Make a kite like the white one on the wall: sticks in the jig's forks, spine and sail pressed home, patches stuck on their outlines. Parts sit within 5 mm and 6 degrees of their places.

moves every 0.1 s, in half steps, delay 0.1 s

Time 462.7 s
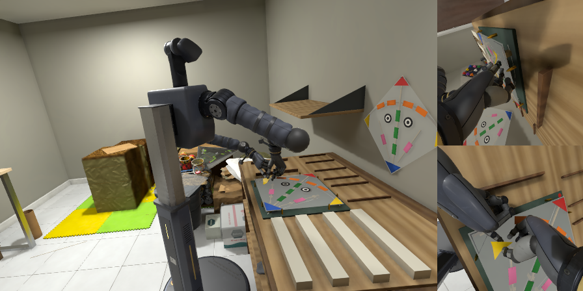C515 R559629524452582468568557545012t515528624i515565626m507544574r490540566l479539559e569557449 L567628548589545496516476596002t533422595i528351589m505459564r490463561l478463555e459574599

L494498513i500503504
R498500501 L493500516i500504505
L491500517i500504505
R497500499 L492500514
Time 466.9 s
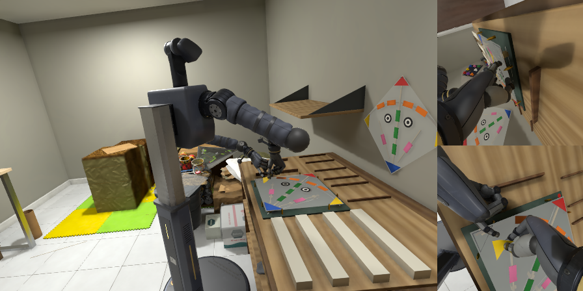C515 R558628525452582468568557545000t515540624i517551625m507545563r490541556l478542551e569557449 L565628553589545496516477596001t533422595i529353591m505459564r490463561l478463555e456574601

R499492498 Li496508510
R499490498 Li496509510
R498488497 Li496508508
R496486498 L500500500i499503502
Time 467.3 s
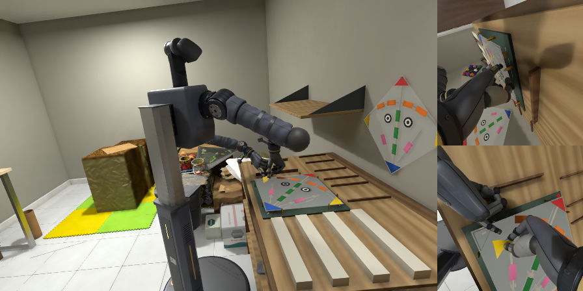C515 R558626524452582468568557545000t515540624i517551625m507545563r490543555l478542551e569557449 L565628553589545496516477596000t533422595i525360601m505459564r490463561l478463555e456575601

R496486498 Li503496495
R496486498 Li506492491
R496486498 Li508489487
R497484499 Li509490486
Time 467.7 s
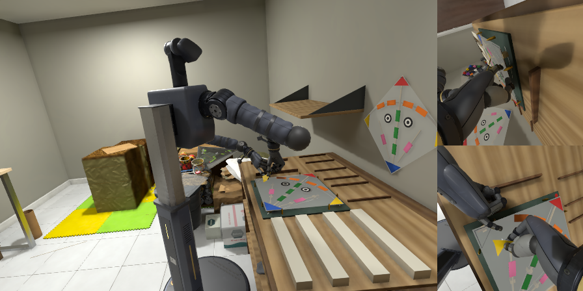C515 R557624524452582468568557545000t515540624i517551625m507545563r490543555l478542551e570555448 L565628553589545496516476596000t533422595i525360600m505459564r490463561l478463555e456574601

R497484499 Li508493490
Li505498497
Li501505507
R500498500 Li496510513
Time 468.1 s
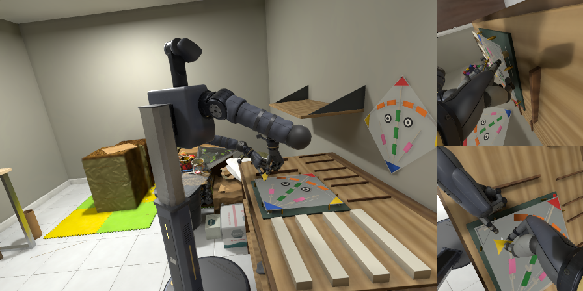C515 R556621523452582468568557545000t515540624i517551625m507545563r490543555l478542551e570554447 L565628553589545496516477596003t533422595i531350587m505459564r490463561l478463555e456575601

Li493511513
Li492512512
R500494500 Li494510510
R500486500 Li500500501
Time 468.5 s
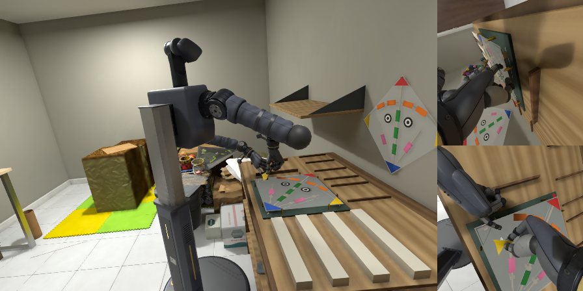C515 R556621523452582468568557545000t515540624i517551625m507545563r490543555l478542551e570554447 L565628553589545496516477596000t533422595i524361601m505459564r490463561l478463555e456575601

R500480500 Li504494494
R500476500 Li510489488
R500476500 Li514490487
R503480501 Li514490487
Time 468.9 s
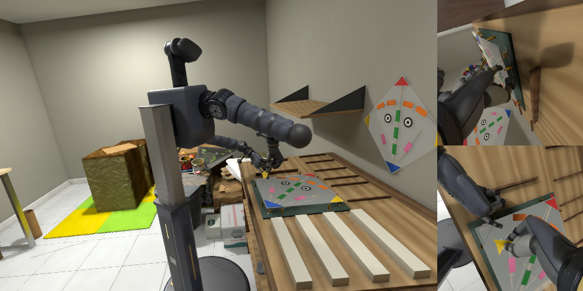C515 R556617523452582468568557545000t515540624i517551625m507545563r490543555l478542551e571553447 L565628553589545496516477596000t533422595i522359600m505459564r490463561l478463555e456574601

R503486501 Li514493488
Li513497494
Li511502502
Li508507508
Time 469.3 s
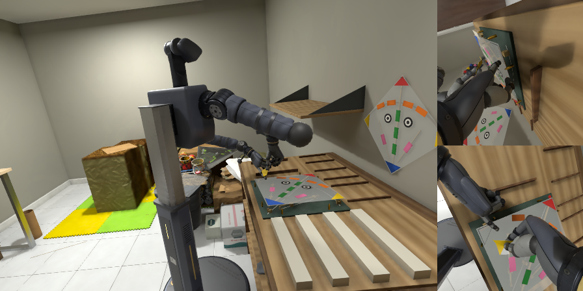C515 R556615523452582468568558545000t515540624i517551625m507545563r490543555l478542551e571552447 L565627553589545496516478596002t533422595i529351589m505459564r490463561l478463555e456574601

Li505509511
Li502512513
Li499512513
R501502502 Li498512513
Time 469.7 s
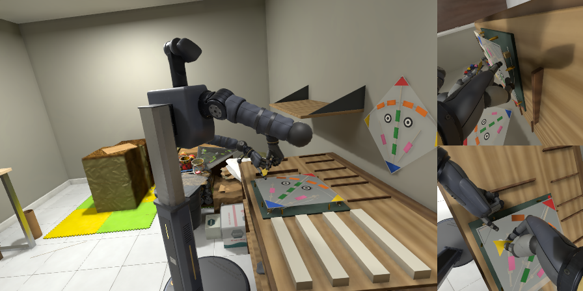C515 R556614523452582468568557545000t515540624i517551625m507545563r490543555l478542551e571552447 L564627552589546495517479596000t533422595i529354594m505459564r490463561l478463555e456575601

R500506504 Li498510510
R500508504 Li500505505
R500510504 Li503498498
L501504502503500498500i507494492
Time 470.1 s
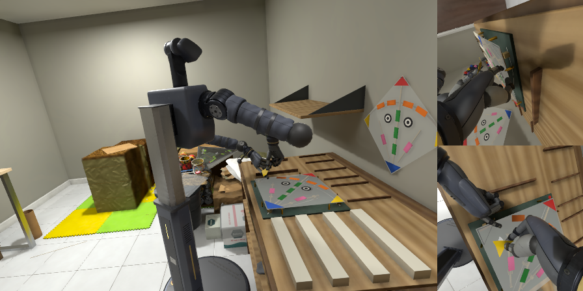C515 R556615524452582468568557545000t514540624i517551625m507545563r490543555l478542551e571553448 L564628553589546495517478596000t533422595i523363604m505459564r490463561l478463555e456575601

L501504502i509494492
Li512493491
Li513491488
Li513493490
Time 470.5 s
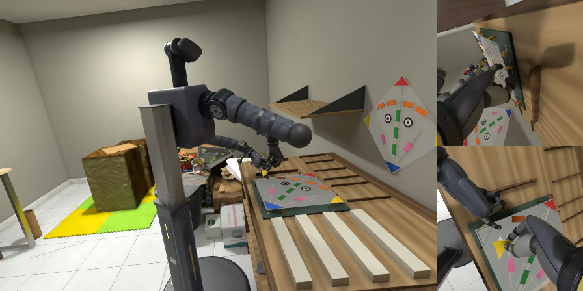C515 R556616524452582468568558545000t514540624i517551625m507545563r490543555l478542551e571553448 L565628553589545495516478596000t533422595i526359598m505459564r490463561l478463555e456575601

R498500501 L496506500
L497506502i509500499
R499502503 Li506503504
R499502503t503508497i502491497 L495506503i503505507
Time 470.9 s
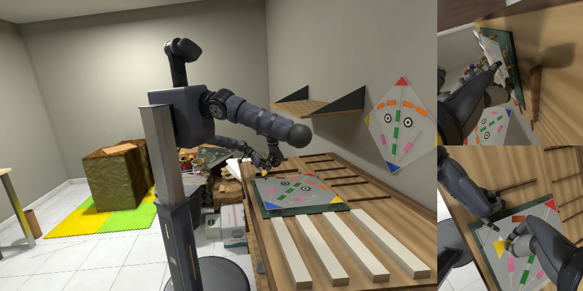C515 R556616524452582468568557545000t514540624i517551625m507545563r490543555l478542551e571553448 L565627553589545496516478596001t533422595i530353592m505459564r490463561l478463555e456575601

R499506503 L496506505i501507509
R499508503 Li498510511
R498510501 Li498505506
R500512500 Li499500500
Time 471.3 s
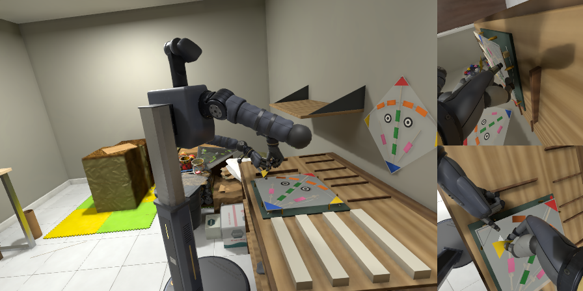C515 R556617525452582468568558545000t515540624i518550625m507545563r490543555l478542551e571554448 L564628554589545495517478596000t533422595i527360601m505459564r490463561l478463555e456575601

Li499496494
Li500495494
L499500498i501496494
R500500500 Li501498498
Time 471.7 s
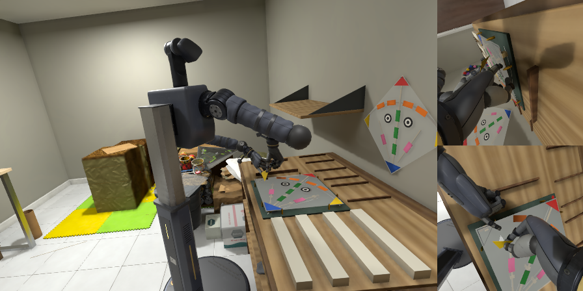C515 R556619525452582468568558545000t515540624i518550625m507545563r490543555l478542551e570554448 L565628554589545496517476596000t533422595i526357597m505459564r490463561l478463555e456575601

L498498501i501500500
L495488508i501502502
L492474518i500501501
L483462538i500501501e482476541
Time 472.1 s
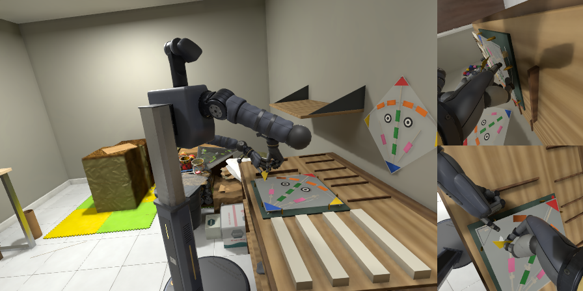C515 R556619525452582468568558545000t515540624i518550625m507545563r490543555l478542551e570554448 L564627554589545496517476596000t533422595i527355595m505459564r490463561l478463555e455574602

L474458555e468472549
L467456566i500501501e459474549
R498500501 L464454572e453476546
R488502507497500499500 L460456577e446476543
